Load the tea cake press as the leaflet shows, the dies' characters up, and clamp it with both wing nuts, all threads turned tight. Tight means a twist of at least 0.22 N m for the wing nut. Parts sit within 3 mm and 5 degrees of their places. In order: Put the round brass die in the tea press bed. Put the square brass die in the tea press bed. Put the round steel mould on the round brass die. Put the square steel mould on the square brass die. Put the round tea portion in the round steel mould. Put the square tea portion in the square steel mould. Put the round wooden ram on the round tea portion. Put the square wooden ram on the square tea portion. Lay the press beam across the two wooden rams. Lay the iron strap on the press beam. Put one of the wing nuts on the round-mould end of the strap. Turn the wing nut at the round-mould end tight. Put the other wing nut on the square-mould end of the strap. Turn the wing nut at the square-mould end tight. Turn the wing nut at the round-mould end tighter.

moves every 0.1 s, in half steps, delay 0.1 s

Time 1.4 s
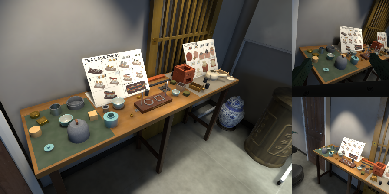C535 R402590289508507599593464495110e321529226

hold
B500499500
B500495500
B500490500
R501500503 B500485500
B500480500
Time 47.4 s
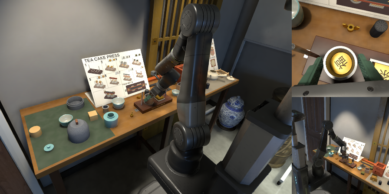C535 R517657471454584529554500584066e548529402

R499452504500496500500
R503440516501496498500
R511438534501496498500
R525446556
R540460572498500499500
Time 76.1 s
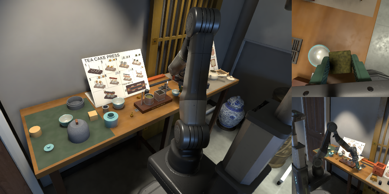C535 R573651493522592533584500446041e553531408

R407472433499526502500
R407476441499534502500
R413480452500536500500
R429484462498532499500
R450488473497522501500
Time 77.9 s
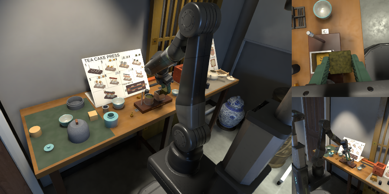C535 R544643475531592524561500420041e545528396

R479506524
R473508535
R472512537
R476514532
R484518520
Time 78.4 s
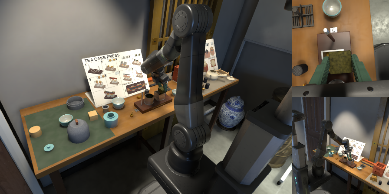C535 R538646482532592524560500420041e540531405

R493520508
R497522501
R499520497
R501516498
R501510498
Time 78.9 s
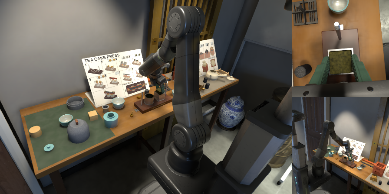C535 R536652484531592524561500420041e537533409

hold
hold
hold
R501498498500502500510
hold
hold
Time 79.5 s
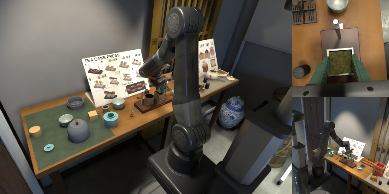C535 R536653484532592524560500420042e537533409

hold
hold
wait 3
R500492500
R496484499500498500500
R482470498500490500500
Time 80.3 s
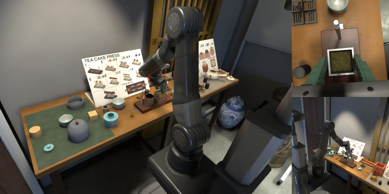C535 R536651484531592524560500420051e537533408

R465458498501482498500
R439446497503472499500
R417442494503464499500
R401452486503456497500
R390466475503452497500
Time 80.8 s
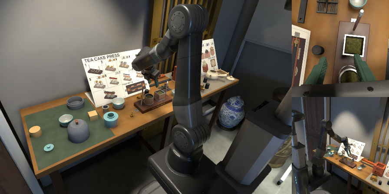C535 R518638483525591534580500440051e538530399

R386482463503450499500
R386496450503450499500
R385508441504450499500
R385516435504450501500
R386518433502452501500
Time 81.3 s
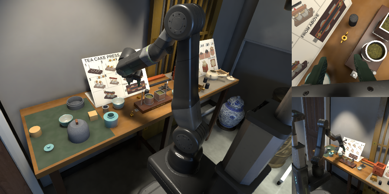C535 R487638470509589545598499482051e533530392

R387518431502452501500
R387518430502452501500
R388518428501452503500
R389518426501454503500
R390518426503456503500
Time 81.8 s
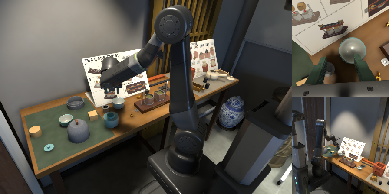C535 R457642451489588546597499524051e523532387

R389518424503456503500
R389518424501456503500
R389518424501458503500
R391518425501460503511
R391516425501460504500
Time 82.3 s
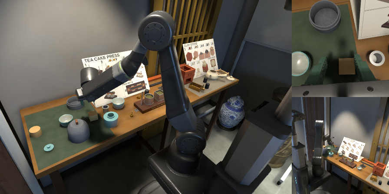C535 R428647431471587541581499559051e510537383

R389516424501460504500
R392516423502462505500
R392516423502464505500
R394516423501466504500
R397516427501466503500
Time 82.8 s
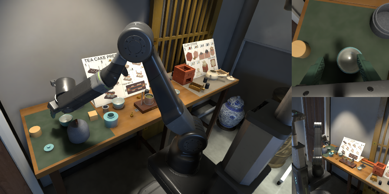C535 R398651411456585530556500583062e495545376

R409514435501470503500
R426510446499476504500
R450506463499484504500
R470502478499490502500
R486502491
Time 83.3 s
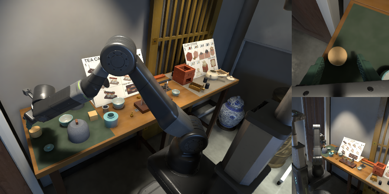C535 R381654398450584521540500592062e485553372

hold
R503498499
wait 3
R504498501
hold
hold
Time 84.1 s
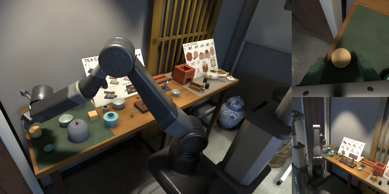C535 R380654398450584521539500592062e485553372

hold
R497506501
R492518504
R487532506502500501500
R487542508
R492544505
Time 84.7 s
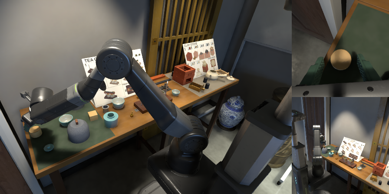C535 R378659399450584522539499592062e480558373

R497540501
R502528501
R502518501
hold
hold
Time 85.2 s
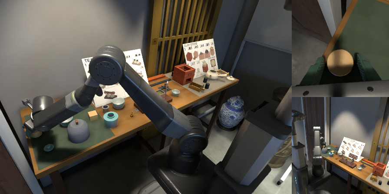C535 R377668399450584522539499592062e477562373

hold
R503498499499500502460
R503498499499500502460
R504498501500500500460
hold
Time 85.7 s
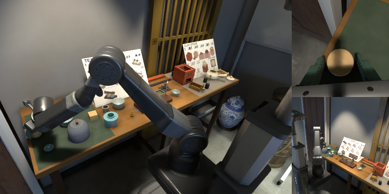C535 R377668399449584521539500592047e477561373

R503498499500500500460
R503498499500500500490
R503494499500500500490
R502486501500500500490
R508472503500502500500
R518460509500504500500
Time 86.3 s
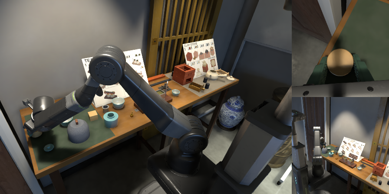C535 R377666399450584522539500592046e478560373

R537448520500508500500
R559444532500512500500
R581446542500516500500
R599454549500520500500
R611458553500526500500
